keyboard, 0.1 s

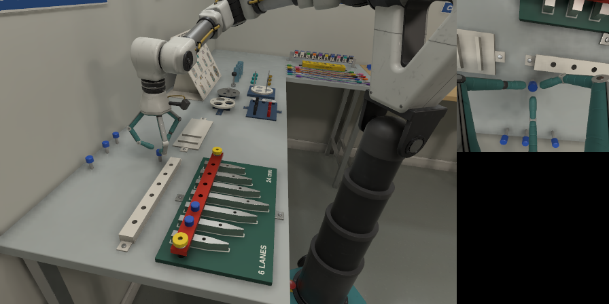R -178 449 667, 0 100 0, -55 0 -84, 30, tips 0 -21 168, 19 10 167, -19 11 167. Base. Camera 473, 4 54 84, 100 -7 0

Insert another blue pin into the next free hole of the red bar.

> f3 x1
